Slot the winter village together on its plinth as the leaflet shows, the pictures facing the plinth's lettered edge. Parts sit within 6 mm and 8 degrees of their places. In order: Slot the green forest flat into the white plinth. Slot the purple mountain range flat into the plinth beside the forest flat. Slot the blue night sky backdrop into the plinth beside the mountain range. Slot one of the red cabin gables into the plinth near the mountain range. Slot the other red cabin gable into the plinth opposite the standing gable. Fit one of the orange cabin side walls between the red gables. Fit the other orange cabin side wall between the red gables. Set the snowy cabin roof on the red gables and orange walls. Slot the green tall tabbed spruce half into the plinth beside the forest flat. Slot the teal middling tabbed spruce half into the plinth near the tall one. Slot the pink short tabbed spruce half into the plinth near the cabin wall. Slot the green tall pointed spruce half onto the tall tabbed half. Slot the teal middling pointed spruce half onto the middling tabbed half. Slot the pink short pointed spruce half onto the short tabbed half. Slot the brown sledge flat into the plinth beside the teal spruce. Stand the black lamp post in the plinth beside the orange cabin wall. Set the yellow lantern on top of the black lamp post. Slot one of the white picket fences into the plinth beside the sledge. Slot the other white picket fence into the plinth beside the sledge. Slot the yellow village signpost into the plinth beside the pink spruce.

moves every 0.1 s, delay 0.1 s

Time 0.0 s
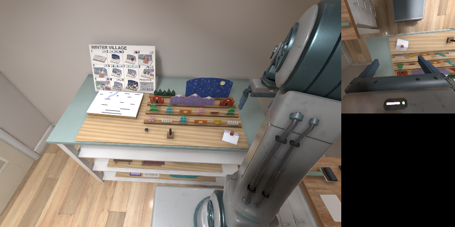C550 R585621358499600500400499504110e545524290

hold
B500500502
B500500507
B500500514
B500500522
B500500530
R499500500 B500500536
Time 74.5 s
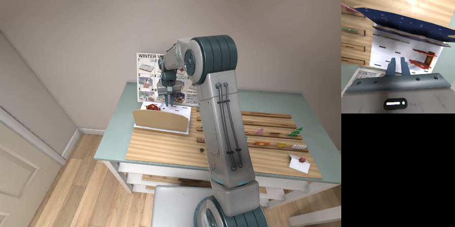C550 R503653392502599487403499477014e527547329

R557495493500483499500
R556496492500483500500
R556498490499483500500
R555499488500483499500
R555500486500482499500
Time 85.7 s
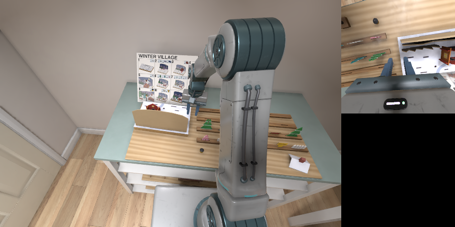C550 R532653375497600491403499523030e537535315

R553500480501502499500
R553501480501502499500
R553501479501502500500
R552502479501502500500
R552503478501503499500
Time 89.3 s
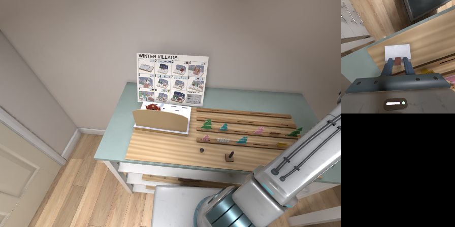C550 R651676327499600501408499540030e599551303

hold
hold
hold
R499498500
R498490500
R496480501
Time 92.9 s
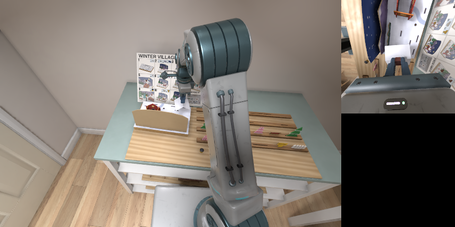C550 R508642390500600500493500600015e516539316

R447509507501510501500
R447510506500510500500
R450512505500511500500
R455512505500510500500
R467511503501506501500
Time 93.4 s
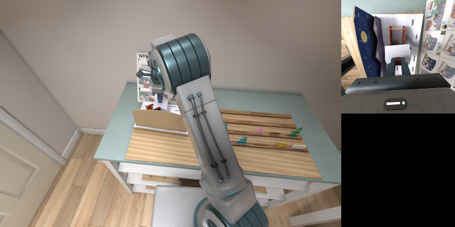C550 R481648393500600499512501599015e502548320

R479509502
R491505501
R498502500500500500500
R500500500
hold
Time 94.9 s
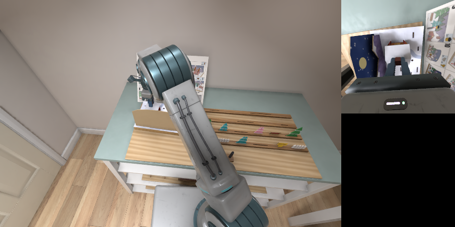C550 R473657394499600500516500599015e498553323

R500507500
hold
hold
R500501500500501500510
hold
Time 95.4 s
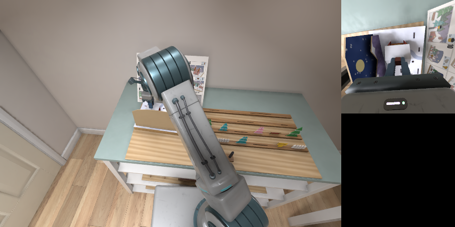C550 R473658394499600500516500599026e497554323

R501501500500500500500
hold
R500494500
R500485500
R502475499
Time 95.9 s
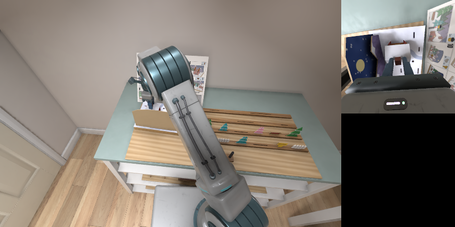C550 R473656394499600500516500599025e498553322

R506468498
R514471496500500500492
R526483493
R538495489500499500500
R546503487500498500500
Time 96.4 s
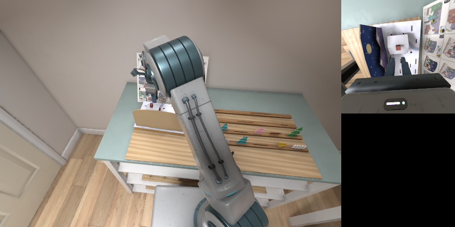C550 R483645391499600500516500599017e505544317

R550506485
R551508485
R551508485499499500500
R550508485499498500500
R550508485
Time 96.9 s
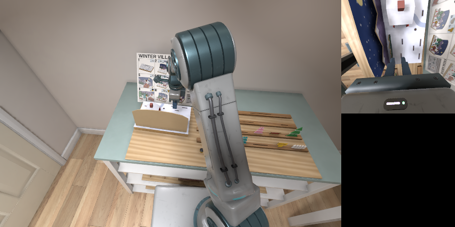C550 R510649384499600500513500599017e516538314

R551508485500499499500
R551509485500499499500
R551508486500499500500
R549508486500498500500
R545509487
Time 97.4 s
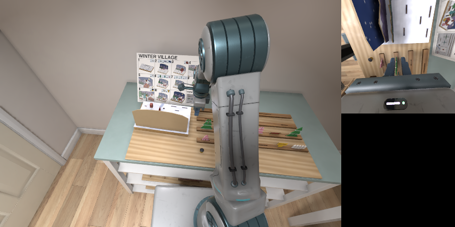C550 R537654376499600500511500599017e528534313

R536509489
R524509493
R513507497
R505504499
hold
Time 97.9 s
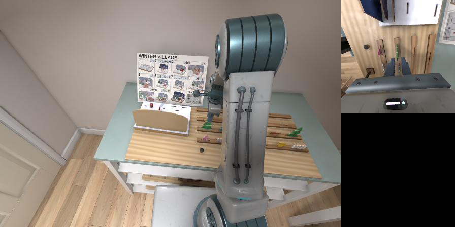C550 R548657373499600500510500599017e533535315

hold
R500507499
R500515499
R500519500
R500517500
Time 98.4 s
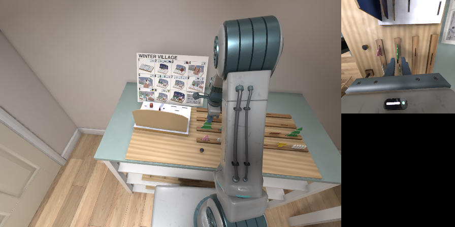C550 R548663373499600500510500599017e533537318

R500511500
R500504500500499500483
hold
R500500500500500500500
hold
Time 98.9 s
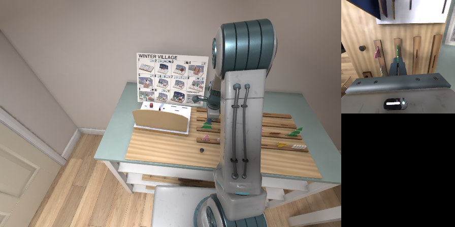C550 R548665373499600500510500600003e533538320

R500498500
R499489500
R499480501500498500500
R496474502500489500500
R493475504500479500500
R489478505500469500500
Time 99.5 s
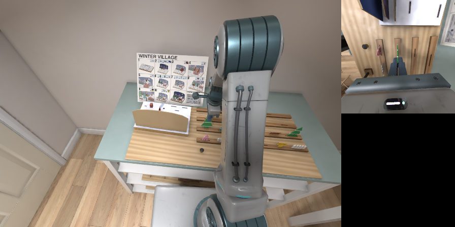C550 R547657374499600500499500600003e533534314

R486481506500463500500
R484484507500461500500
R484487508500461500500
R483491508500461500500
R482494508500461500500
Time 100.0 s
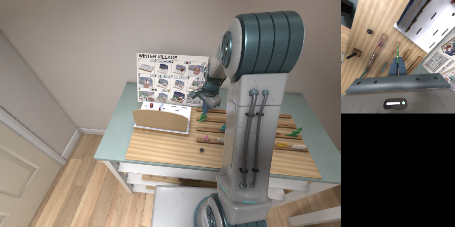C550 R539648377499600500436499577003e535532311

R484498507500461500500
R487500506500461500500
R488502506500461500500
R487502506500461500500
R487504505500461500500
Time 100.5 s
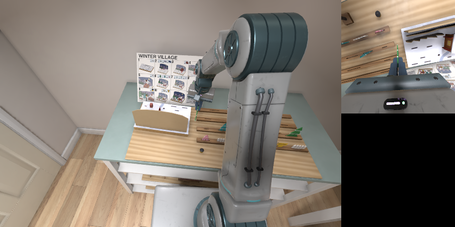C550 R531648381499600500401499516003e537534313

R487505505500461500500
R486505506500461500500
R485506506500461500500
R485506506500461500500
R485507506500461500500
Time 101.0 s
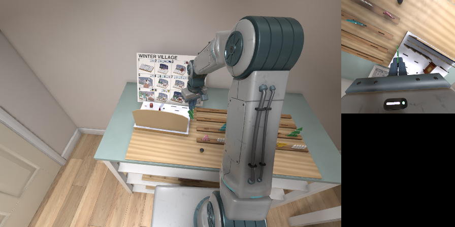C550 R524650383499600500415499447003e540537318

R486506506500461500500
R487507505500461500500
R489506505500463500500
R491506504500468500500
R492507503501479500500
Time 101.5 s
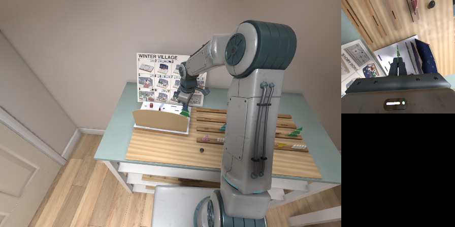C550 R517654386499600499470499405003e542540323

R493508503501490500500
R495506501500496500500
hold
hold
hold
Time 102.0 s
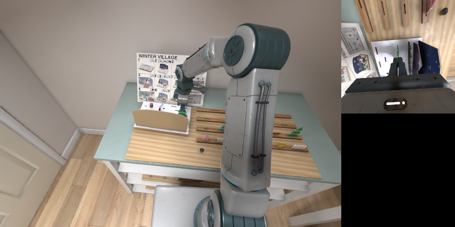C550 R515656387499600500484500401003e542542325

R500501501
R500503501
R500505500
R500507500
R500507500
R500506500
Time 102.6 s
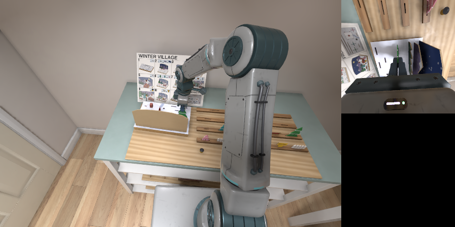C550 R515659387499600500484500401003e542543326

R500506500
R500507500
R500507500
R500505500
hold
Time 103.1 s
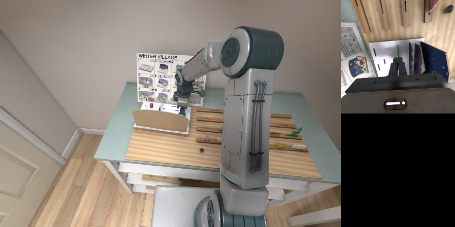C550 R515662387499600500484500401003e541545328

hold
R500501500500500500511
hold
hold
hold
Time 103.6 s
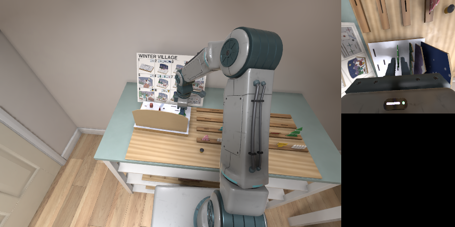C550 R515663387499600500484499401014e541545328

R500498500
R501490500
R503480499
R510470495
R518466492500500500507
R531472486
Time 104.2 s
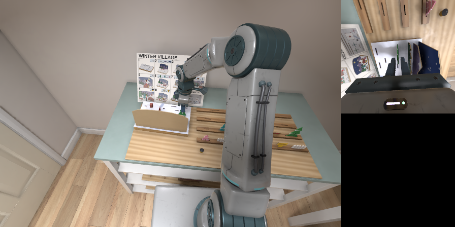C550 R517653386499600500484500401014e544539321

R540483482500499500500
R547495480
R548504479499498500500
R548509478
R548511477500499500500
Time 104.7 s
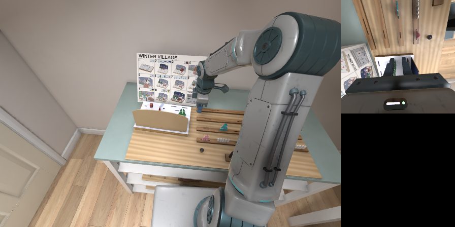C550 R539648377499600500486499401021e553533310

R548511477500499500500
R547511477
R547511477500499500500
R547511476500499500500
R547510475500499500500
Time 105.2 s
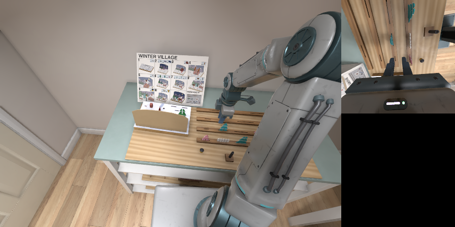C550 R565654365499600500488500401021e563532304

R546511475500498499500
R542511477
R537511479500499500500
R527510485
R518509491
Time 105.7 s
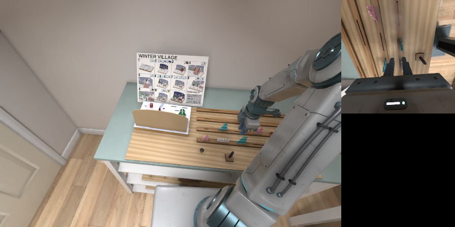C550 R587660353499600500490500400021e573533300

R508506496
hold
hold
hold
hold
R500508500
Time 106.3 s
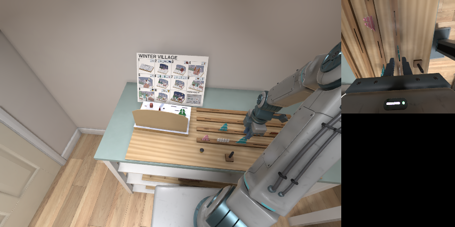C550 R590662351499600500490500400021e574534300

R500515500
R500518501
R499516500
R500511500
R500505500500500500479
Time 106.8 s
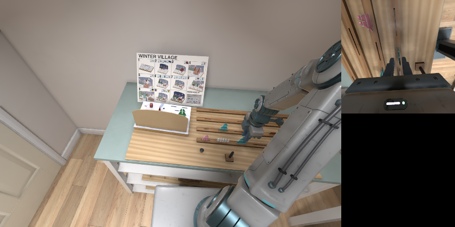C550 R590669351499600500490500400021e577538305

hold
hold
hold
R500498500
R500490500
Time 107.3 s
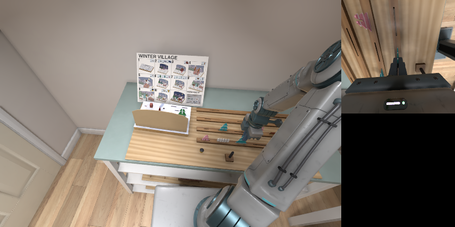C550 R590670352499600500490500400003e577538305

R499479500500501500500
R493469503500506500500
R486463507500514500500
R474465512500525500500
R466469516499534500500
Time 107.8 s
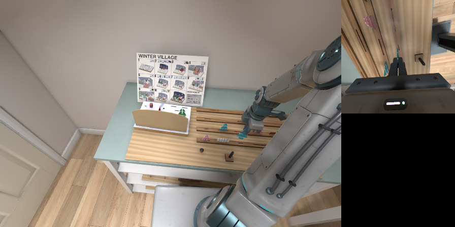C550 R584654354499600501470500405003e567530298

R462472518499538500500
R462472518500539500500
R461473517500539500500
R461473518500539501500
R462474518500539501500
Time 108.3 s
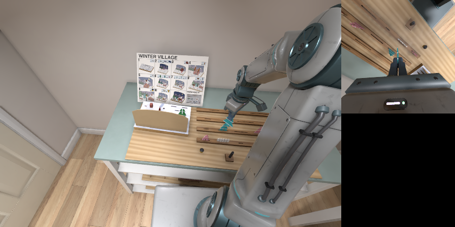C550 R563640363499600500415499447003e553526296

R462475518500540500500
R463479517500540500500
R464483517500539500500
R466486516500539501500
R465489515500539501500
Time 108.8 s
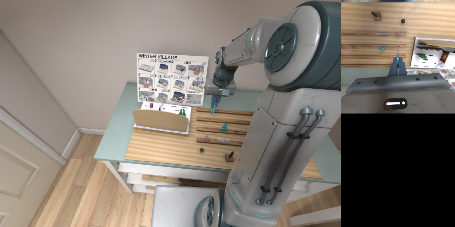C550 R544629372499600500401499515003e544526297

R463493517500539500500
R460497519500539500500
R457503520500539500500
R457509519501540500500
R458517518501540500500
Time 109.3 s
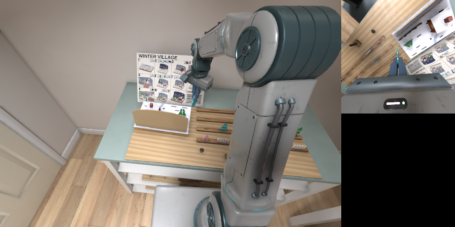C550 R522629381500600500436500577003e536529305

R460523517501539500500
R462528516500539501500
R465530516500538501500
R470532513501535500500
R476535510501530500500
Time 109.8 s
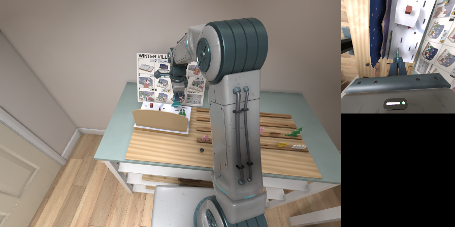C550 R503643389499600500499500600003e523538318

R483538507500519500500e486519521
R489538506
R495531504
R498522500
R500511499
